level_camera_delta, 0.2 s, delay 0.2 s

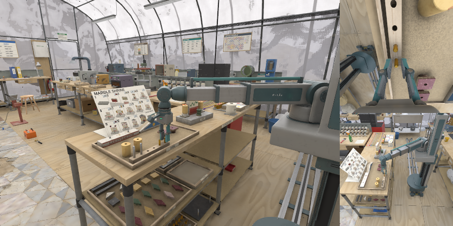R -27 375 869, 0 100 0, -76 0 65, 24. Base. Camera 1294, 0 27 96, 100 0 0

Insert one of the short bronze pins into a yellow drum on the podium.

R500500500500500500476 B500500500
